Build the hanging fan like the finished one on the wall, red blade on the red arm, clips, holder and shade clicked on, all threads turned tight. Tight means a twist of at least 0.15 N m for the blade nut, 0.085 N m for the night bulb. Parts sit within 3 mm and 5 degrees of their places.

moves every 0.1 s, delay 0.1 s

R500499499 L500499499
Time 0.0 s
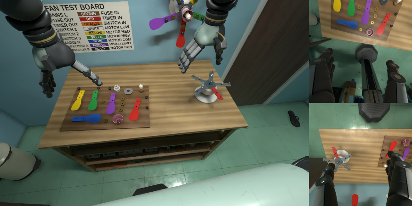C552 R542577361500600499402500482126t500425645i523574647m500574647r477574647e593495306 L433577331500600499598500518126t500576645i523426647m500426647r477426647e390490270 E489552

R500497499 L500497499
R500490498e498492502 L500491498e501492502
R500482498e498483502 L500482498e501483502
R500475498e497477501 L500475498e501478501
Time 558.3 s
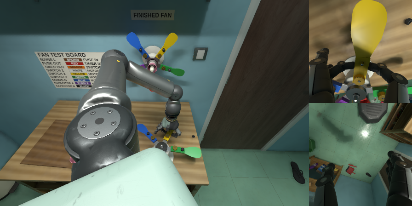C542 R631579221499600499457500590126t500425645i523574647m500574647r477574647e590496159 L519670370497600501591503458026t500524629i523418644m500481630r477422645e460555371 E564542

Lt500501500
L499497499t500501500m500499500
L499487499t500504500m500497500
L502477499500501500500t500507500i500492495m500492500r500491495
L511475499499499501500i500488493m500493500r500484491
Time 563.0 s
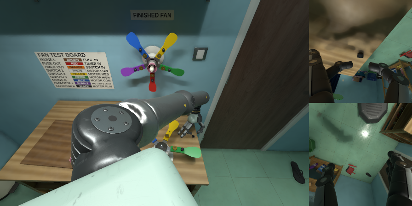C542 R631579221499600499457500590126t500425645i523574647m500574647r477574647e590496158 L562687381502587451597510521034t500527629i523401632m500476631r477401632e524586349 E564542

Lt500497499i500498498m500505498r500497498
Lt500500501i500496496m500500501r500496496
Lt500499501i500497498
Li500497498
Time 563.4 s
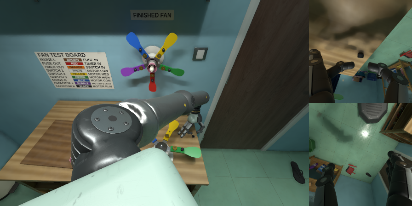C542 R631579221499600499457500590126t500425645i523574647m500574647r477574647e590496158 L562687381502587451597510521028t500525628i523402633m500480629r477400632e524585349 E564542

Lt500499500i500496496
Li500497497m500499500
Li500497497
Li500497498
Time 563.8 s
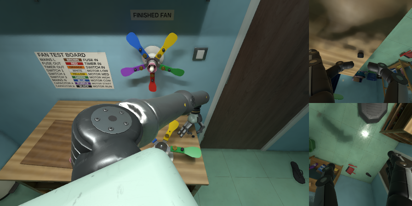C542 R631579221499600499457500590126t500425645i523574647m500574647r477574647e590496158 L562687381502587451597510521030t500525629i523401632m500477631r477398629e524585349 E564542

hold
Li500496497
Li500498498
hold
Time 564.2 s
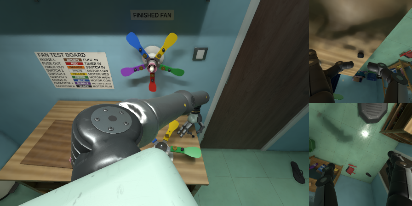C542 R631579221499600499457500590126t500425645i523574647m500574647r477574647e590496158 L562687381502587451597510521030t500525629i523398629m500477631r477398629e524585349 E564542

hold
L498500498i500498498
L498502497i500497497
L497503496e498501501
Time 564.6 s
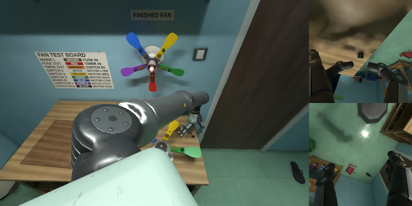C542 R631579221499600499457500590126t500425645i523574647m500574647r477574647e590496158 L562687381501587451597510521030t500525629i523400631m500477631r477398629e523586349 E564542

L497503496500499500500e497499503
L497503497e498500501
L497503497e499504498
L497503497e500505497
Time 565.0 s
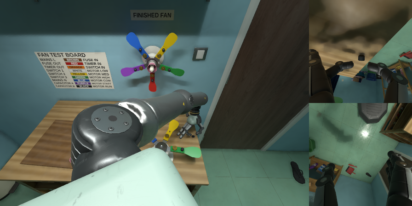C542 R631579221499600499457500590126t500425645i523574647m500574647r477574647e590496158 L561689380502587451597510522030t500525629i523400631m500477631r477398629e522586350 E564542

L497504496
L498503497
L498503498
L498503498
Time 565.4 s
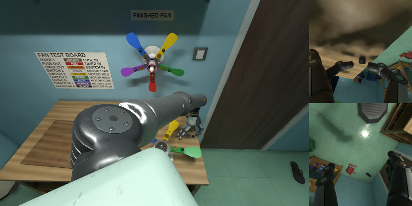C542 R631579221499600499457500590126t500425645i523574647m500574647r477574647e590496158 L561692379502587451597510522030t500525629i523400631m500477631r477398629e522587349 E564542

L498504497
L499503498
L499503498
L499503498
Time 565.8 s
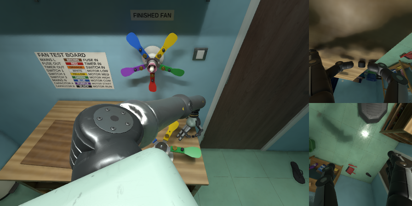C542 R631579221499600499457500590126t500425645i523574647m500574647r477574647e590496158 L561694379502587451597510522030t500525629i523400631m500477631r477398629e522590348 E564542

L498504498
L498497498
Li500498498
Lt500501501
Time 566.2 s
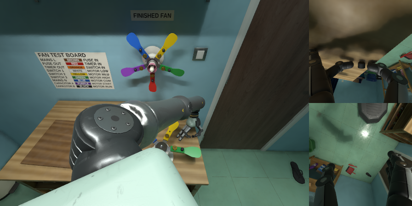C542 R631579221499600499457500590126t500425645i523574647m500574647r477574647e590496159 L561694380502587451597510522030t500524628i523399631m500477631r477398629e522591348 E564542

hold
L498498498
hold
L498498498
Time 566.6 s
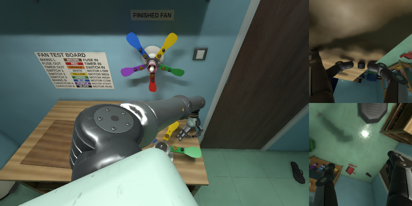C542 R631579221499600499457500590126t500425645i523574647m500574647r477574647e590496158 L561694379502587451597510522030t500524629i523400631m500477631r477398629e522590348 E564542

hold
hold
L499498498
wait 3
L499498498500501500500t500497500m500503500
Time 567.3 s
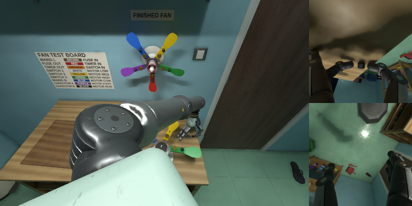C542 R631579221499600499457500590126t500425645i523574647m500574647r477574647e590496158 L561694379502587451597510522030t500525629i523400632m500477631r477398629e522591348 E564542

Lt500495500m500505500e500500500
L499498498500501500500m500505500
Lt500496500m500505500
Lt500497500m500505500
